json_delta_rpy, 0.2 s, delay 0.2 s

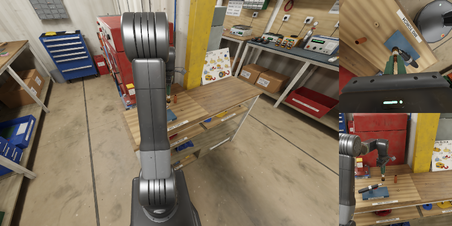R 567 -122 1080, 0 0 -100, -95 31 0, 8. Camera -87 -15 1524, 72 -12 -69, -17 -99 0

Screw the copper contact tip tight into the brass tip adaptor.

{"arm": {"rotation": {"roll": 0.0, "pitch": 0.0, "yaw": -22.9}, "grip": 0.00}}
